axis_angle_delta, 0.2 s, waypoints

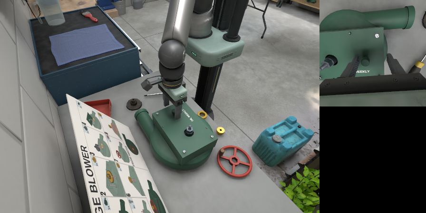R 451 388 122, 0 5 -100, -1 -100 -5, 67. Camera 704 757 629, -32 -59 -74, -87 50 -2

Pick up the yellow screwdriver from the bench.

position: 0.0 0.0 1.6
